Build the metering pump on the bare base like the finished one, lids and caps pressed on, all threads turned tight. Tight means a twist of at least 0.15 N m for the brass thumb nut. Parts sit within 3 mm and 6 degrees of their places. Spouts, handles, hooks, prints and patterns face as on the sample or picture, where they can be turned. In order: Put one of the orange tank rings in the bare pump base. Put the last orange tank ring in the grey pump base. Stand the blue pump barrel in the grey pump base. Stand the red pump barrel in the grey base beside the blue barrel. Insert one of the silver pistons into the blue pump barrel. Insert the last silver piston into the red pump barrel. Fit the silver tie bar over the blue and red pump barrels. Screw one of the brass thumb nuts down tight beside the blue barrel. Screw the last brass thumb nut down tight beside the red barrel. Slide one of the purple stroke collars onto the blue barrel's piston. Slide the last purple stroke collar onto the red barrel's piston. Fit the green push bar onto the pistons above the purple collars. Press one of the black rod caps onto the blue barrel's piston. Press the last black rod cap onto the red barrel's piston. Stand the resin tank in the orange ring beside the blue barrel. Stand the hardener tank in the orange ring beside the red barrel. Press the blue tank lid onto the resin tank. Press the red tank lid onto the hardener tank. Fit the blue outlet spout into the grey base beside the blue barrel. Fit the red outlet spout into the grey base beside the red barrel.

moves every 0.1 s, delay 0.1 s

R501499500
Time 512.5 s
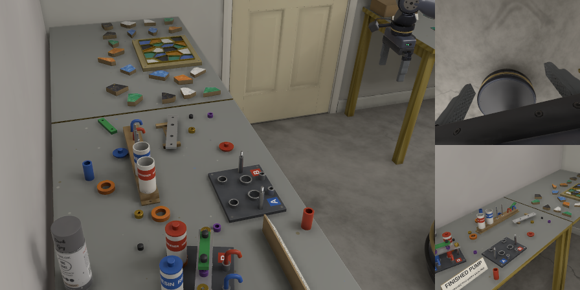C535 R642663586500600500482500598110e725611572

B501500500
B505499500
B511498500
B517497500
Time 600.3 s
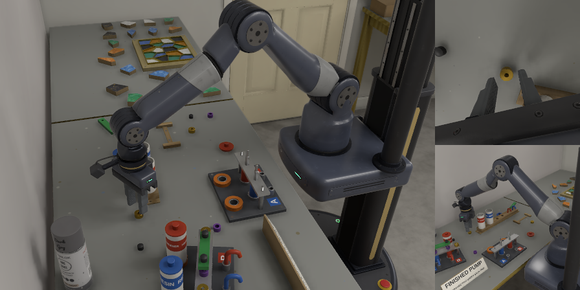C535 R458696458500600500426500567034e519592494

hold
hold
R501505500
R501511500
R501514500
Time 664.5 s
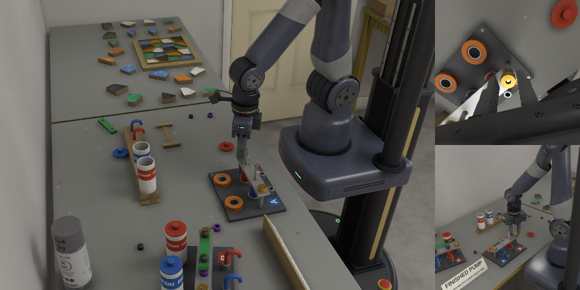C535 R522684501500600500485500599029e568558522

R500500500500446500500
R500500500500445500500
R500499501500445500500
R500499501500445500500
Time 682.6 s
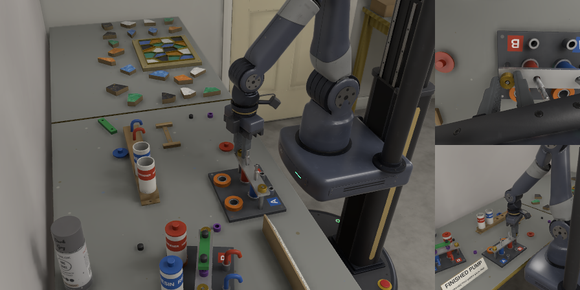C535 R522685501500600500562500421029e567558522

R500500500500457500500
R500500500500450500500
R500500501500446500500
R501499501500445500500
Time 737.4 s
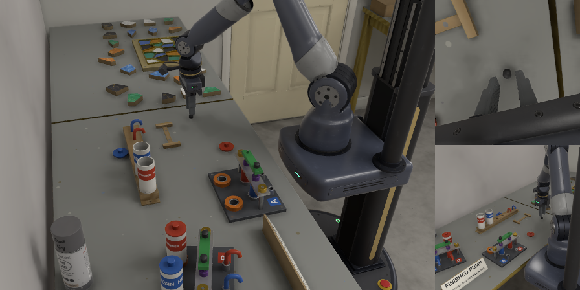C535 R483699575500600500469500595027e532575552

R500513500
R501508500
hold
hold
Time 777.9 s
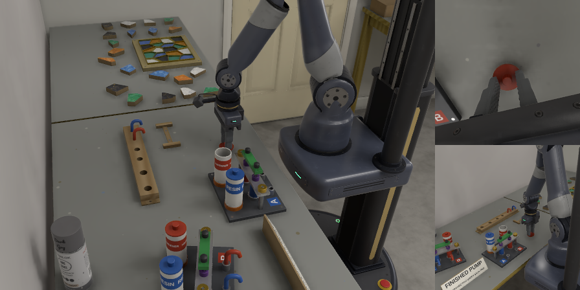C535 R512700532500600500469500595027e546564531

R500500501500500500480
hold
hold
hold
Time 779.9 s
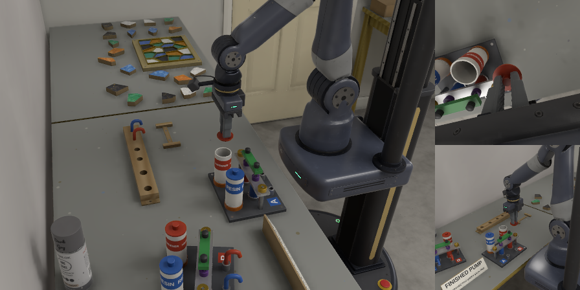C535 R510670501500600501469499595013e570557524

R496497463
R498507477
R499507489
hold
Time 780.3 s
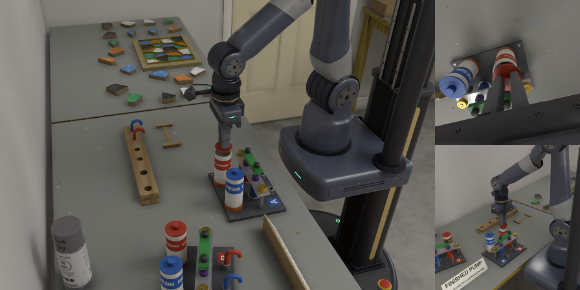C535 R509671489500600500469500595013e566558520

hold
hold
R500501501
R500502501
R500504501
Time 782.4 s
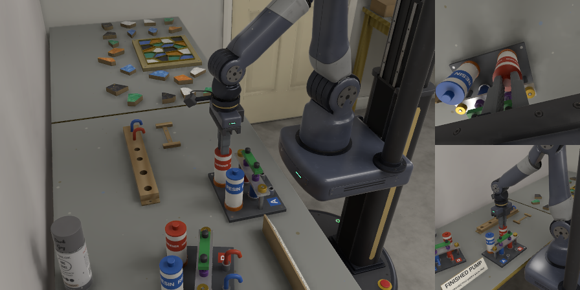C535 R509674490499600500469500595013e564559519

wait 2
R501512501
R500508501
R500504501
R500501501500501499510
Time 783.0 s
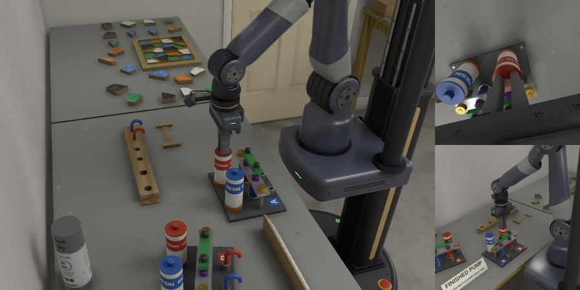C535 R509674490500600500469500595013e564559519

R500500501
R500500501501500500500
hold
R500500500500500500500
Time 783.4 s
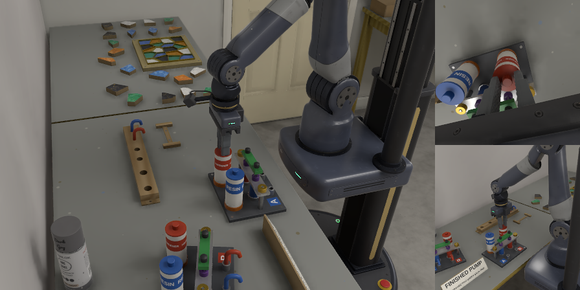C535 R509674490500600500470500595023e564559519

hold
hold
R500489501
R498480502
R489480510
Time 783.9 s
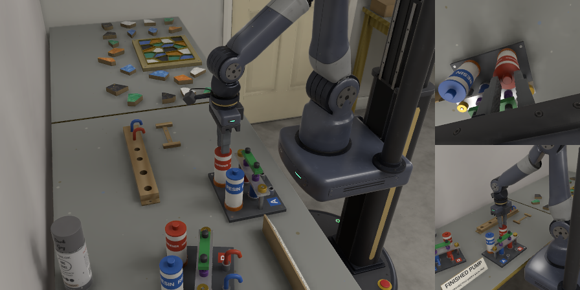C535 R509670490500600500470500595023e566558521

R478488519
R469498527500500501500
R464506531
R462510532500500501500
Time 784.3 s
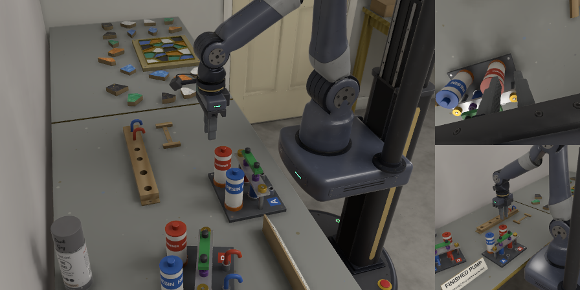C535 R494669501499600500470500595023e561559522

R461511533
R462511533500500501500
R462511533
R462510533500500502500
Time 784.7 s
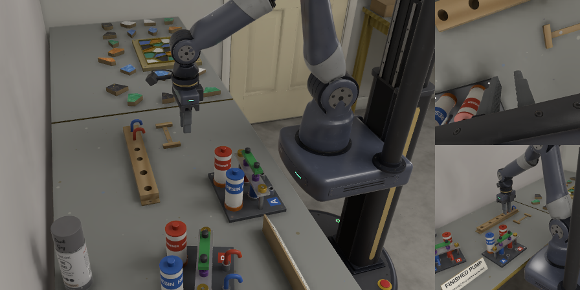C535 R479673513499600499470500595023e547564524

R462510533
R462510533
R462510532500500501500
R462510532
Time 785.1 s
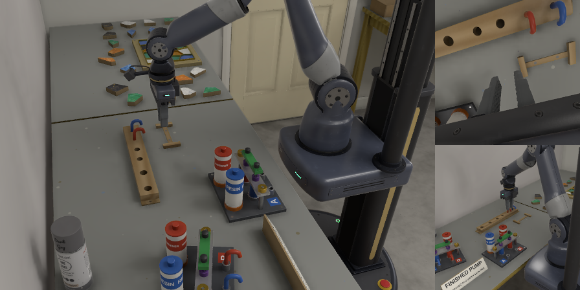C535 R462677527497600499469500595023e533571529

R463510532500500502500
R463510532
R466509530
R474507523500500501500
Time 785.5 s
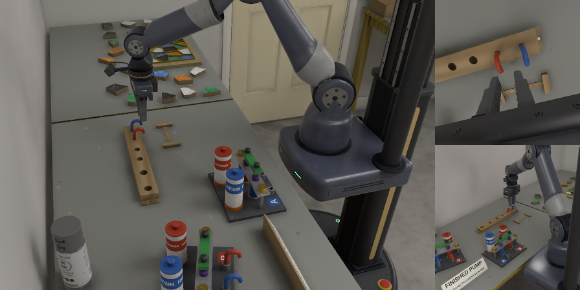C535 R444682542496600499469500595023e521581535

R482505516
R491502507
hold
hold
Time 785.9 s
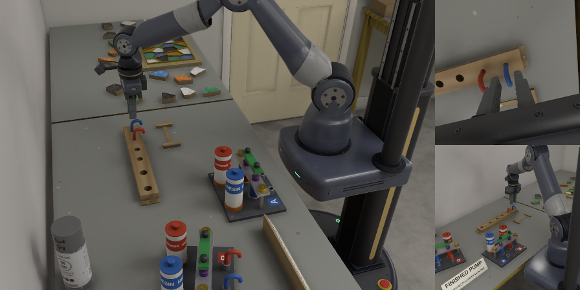C535 R440683545496600499469500595023e517585537

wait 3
R501499500
R502499500
hold
R501499500
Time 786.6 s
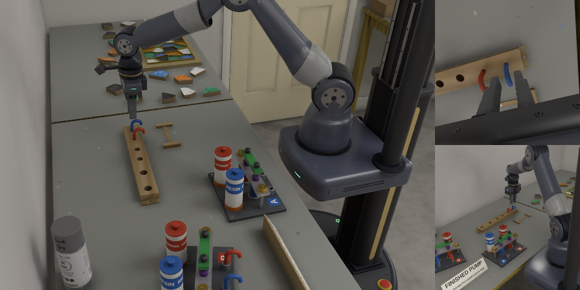C535 R441683544495600499469500595023e517584537

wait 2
R501505500
R501511499
R501515499
R501517500
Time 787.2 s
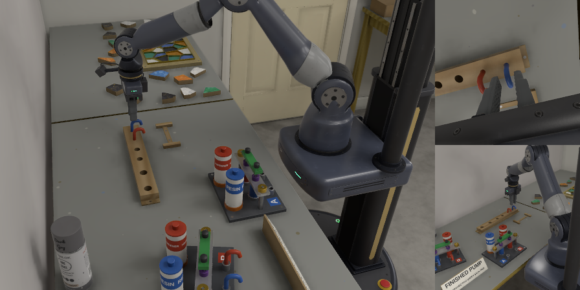C535 R441686544495600499469500595023e516586537

R501516500
R501513500
R501507500
hold
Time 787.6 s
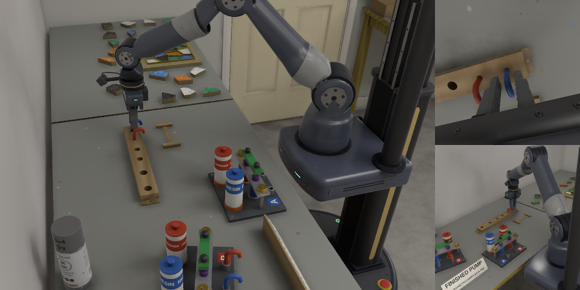C535 R441693544496600499469500595023e514588537

hold
R501499500499500501477
hold
R501499500500500500500
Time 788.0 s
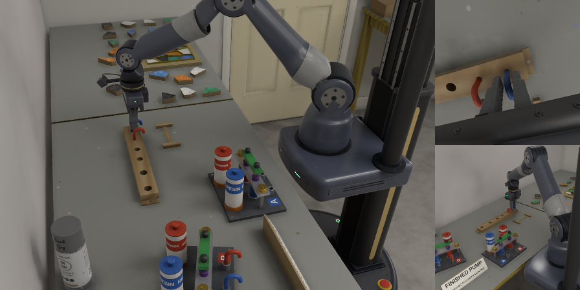C535 R441693544495600498469500595009e514588538

hold
hold
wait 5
R500495500
R500491500
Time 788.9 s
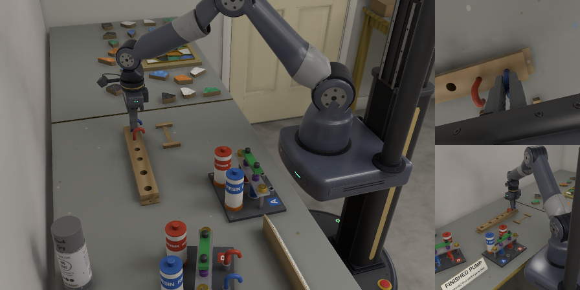C535 R441692544495600498469500595009e514588537

R501485500
R502480500
R509471495
R518465488
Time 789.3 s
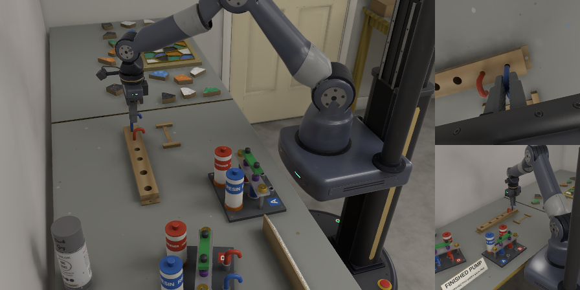C535 R442684543495600498469500595009e518583537

R529468480
R538476475500500499500
R543483472
R544488472
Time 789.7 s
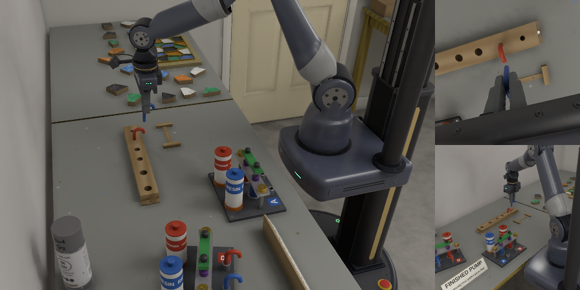C535 R457673533495600498469500595009e533571532

R544490471500500499500
R544490471
R544491471500500499500
R545491471500500498500
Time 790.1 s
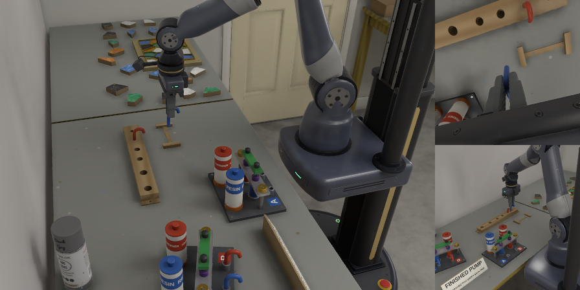C535 R477669521496600499470500595009e549563527

R544490471
R544490470
R544491470500500499500
R544491470
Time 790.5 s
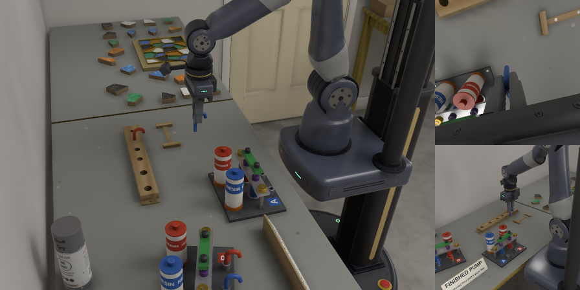C535 R496665509497600500470499595009e565558525

R544490470
R544490471
R543492471500500498500
R544493470
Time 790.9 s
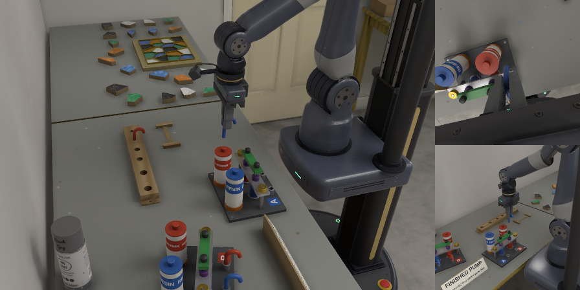C535 R518661495498600500470499595009e580556528

R544497470
R543504471
R536519475
R529534480
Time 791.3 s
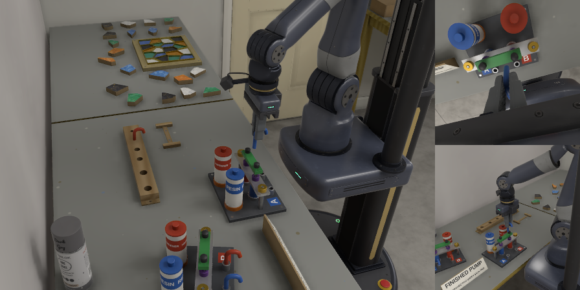C535 R534664485498600500469499595009e585556531

R521543485
R516546488500500499500
R510537493
R506526496499500499500
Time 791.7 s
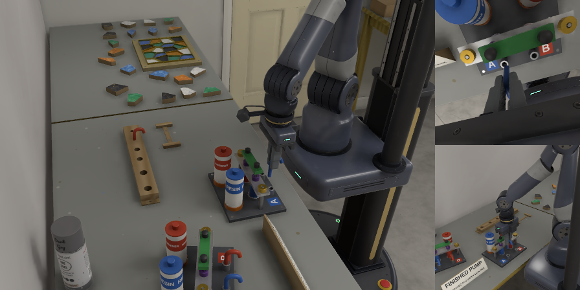C535 R541682480499600501469499595009e575557520

R503513499
hold
hold
R499499500
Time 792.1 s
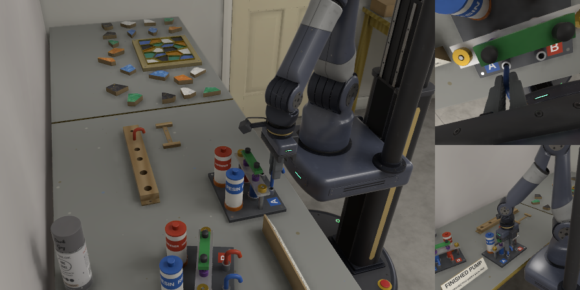C535 R542685479500600500469500595009e573558517

hold
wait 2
R499500501
hold
R499500500
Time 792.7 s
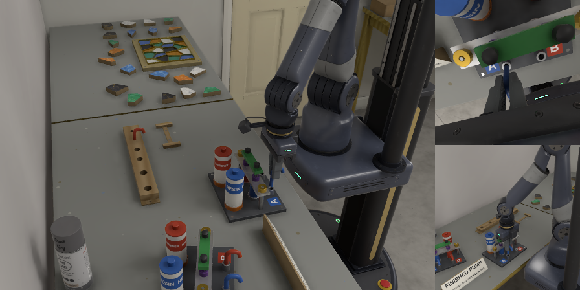C535 R542685479500600500470500595009e572558517

hold
hold
R501501501
R501503501
R501504500
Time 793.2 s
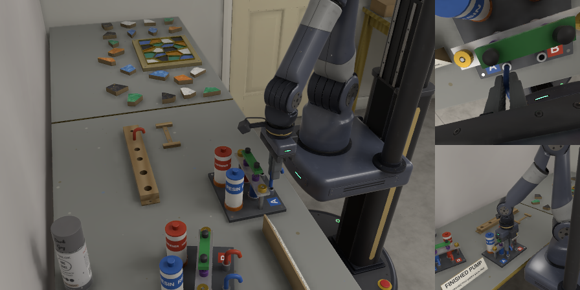C535 R542686479500600500469500595009e572558516

R501504500
R500504501
R500505501
R500504500
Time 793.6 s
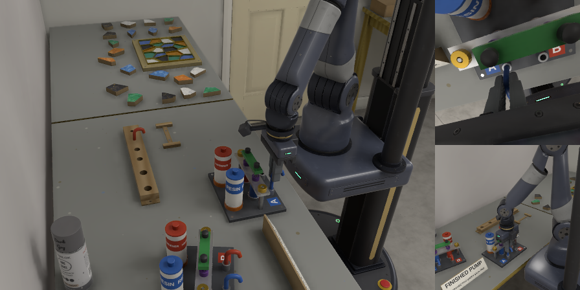C535 R542688479500600500469500595009e571558515

hold
hold
R500504501
R500508501
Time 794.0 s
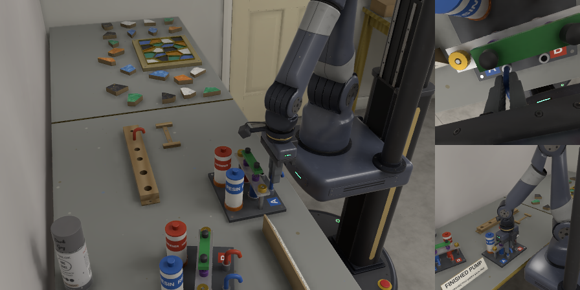C535 R542689479500600500469500595009e570559514

R500510501
R500510501
R500510501
R501511501
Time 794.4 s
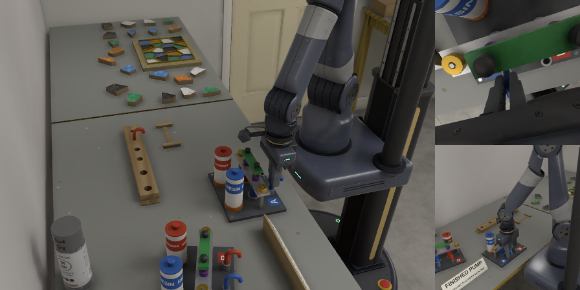C535 R542692479500600500469500595009e568559511

hold
hold
R500512501
hold
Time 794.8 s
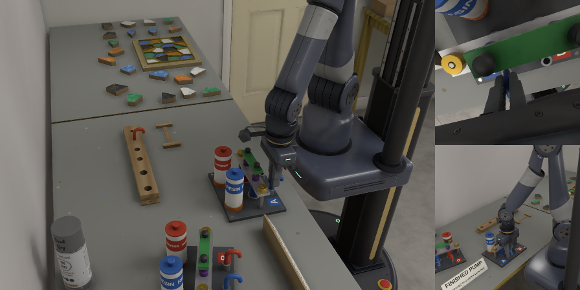C535 R542692479499600499469500595009e568559511

hold
R500506501
R500501500500500500510
hold
R500500500
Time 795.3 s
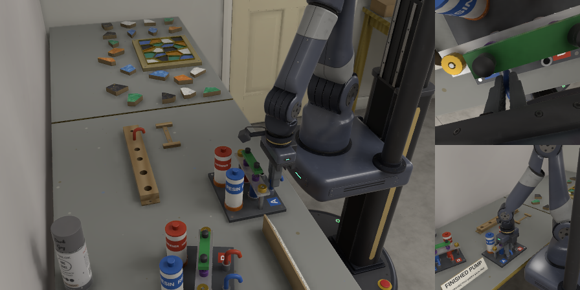C535 R542692479499600499469500595013e568560511

R500499501
hold
hold
hold
R500494501
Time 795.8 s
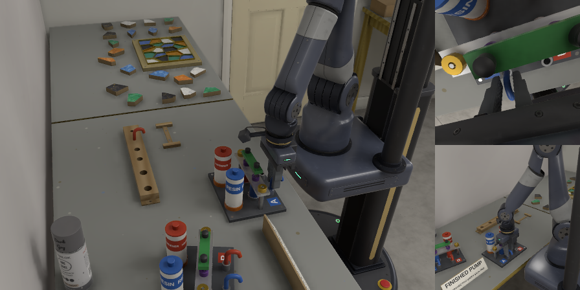C535 R542692479500600500469500595019e568559511

R500488501
R500480500
R499473501
R492465505
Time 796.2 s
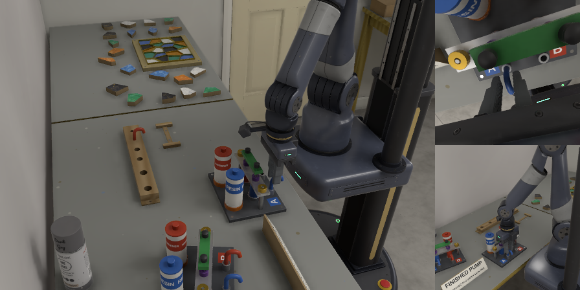C535 R542684479499600499469500595019e574557519

R483462510
R473466516
R465474521500500500504
R459486524
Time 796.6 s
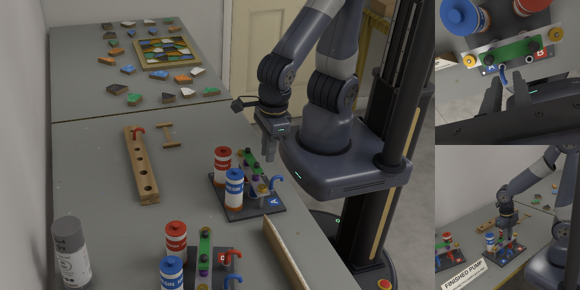C535 R533670484500600499469501595019e581556528

R454495527501500501500
R453499528
R453501528500500501500
R453504527
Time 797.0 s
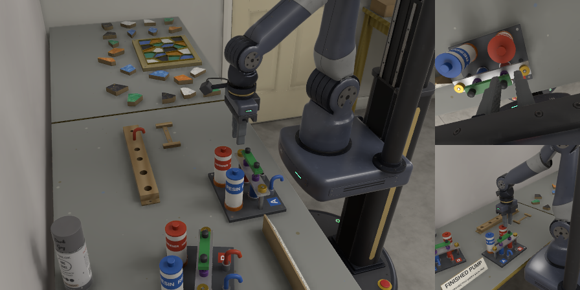C535 R511667496499600499470501595023e572557525

R453508527500500502500
R453511528
R453512528
R454513527501499501500
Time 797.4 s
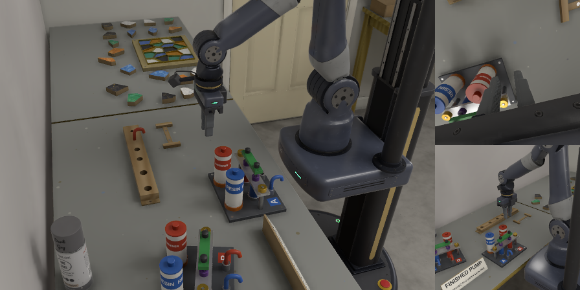C535 R493670506498600498470501595023e557560523

R454513527
R454513527500500502500
R453513527
R454512527
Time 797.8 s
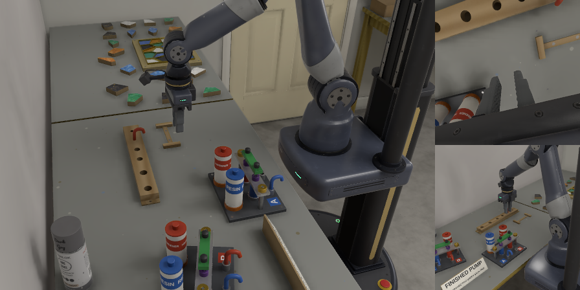C535 R473675517497600498469501595023e540567526

R455512527
R456512526500499501500
R458511524
R466509520500500502500
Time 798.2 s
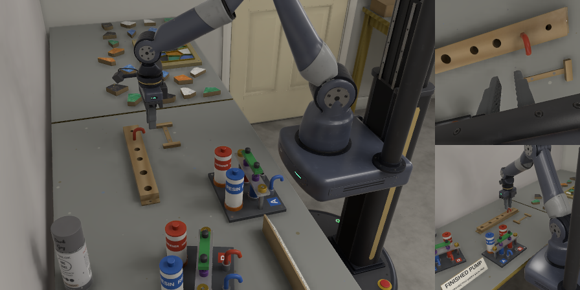C535 R453680528496600498468501595023e524578530

R478506513
R490502507
R497500502
hold
